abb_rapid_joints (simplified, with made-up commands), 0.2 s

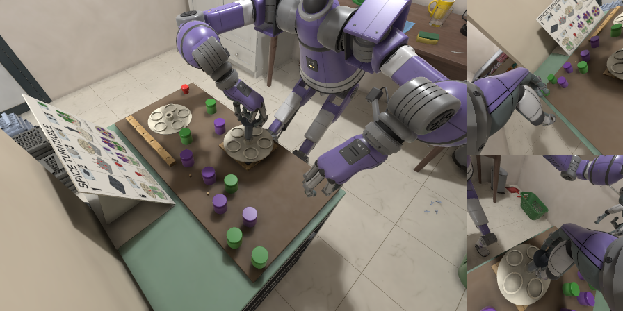R joints 120 21 -78 91 113 -76 -45, 455 61 147, -1 -3 -100, -41 91 -2, 41, tips 15 18 124, 24 74 125, 6 74 125, -10 42 56. L joints 90 73 -30 102 85 -81 0, 526 360 204, 0 0 -100, -92 38 0, 49, tips 15 -14 124, 24 -79 125, 6 -79 125, -10 -40 66. Torso joints 309. Base. Camera 845 431 652, -41 -47 -79, -73 68 -3
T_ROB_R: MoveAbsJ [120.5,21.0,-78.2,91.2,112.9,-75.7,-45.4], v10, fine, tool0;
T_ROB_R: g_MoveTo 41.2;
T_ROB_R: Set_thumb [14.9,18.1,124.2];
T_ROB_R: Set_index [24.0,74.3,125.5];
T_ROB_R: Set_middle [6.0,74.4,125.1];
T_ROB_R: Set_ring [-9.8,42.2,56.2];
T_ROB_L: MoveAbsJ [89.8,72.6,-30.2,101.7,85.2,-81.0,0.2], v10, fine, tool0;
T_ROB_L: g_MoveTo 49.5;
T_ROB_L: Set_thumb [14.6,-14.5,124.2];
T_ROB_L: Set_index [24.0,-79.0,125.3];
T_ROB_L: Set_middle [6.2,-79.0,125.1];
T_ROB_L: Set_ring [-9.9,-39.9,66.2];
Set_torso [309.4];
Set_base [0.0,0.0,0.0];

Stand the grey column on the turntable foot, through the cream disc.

T_ROB_R: MoveAbsJ [120.2,21.1,-78.3,91.4,112.6,-75.5,-45.5], v20, fine, tool0;
T_ROB_R: g_MoveTo 26.8;
T_ROB_R: Set_thumb [16.2,33.9,121.5];
T_ROB_R: Set_index [22.9,66.3,124.3];
T_ROB_R: Set_middle [6.0,67.3,123.4];
T_ROB_R: Set_ring [-9.7,41.8,56.9];
T_ROB_L: g_MoveTo 49.1;
T_ROB_L: Set_thumb [14.7,-14.4,124.2];
T_ROB_L: Set_index [24.0,-79.1,125.3];
T_ROB_L: Set_middle [6.1,-79.1,125.0];
T_ROB_L: Set_ring [-9.7,-40.2,65.7];
Set_base [-0.2,0.2,0.0];
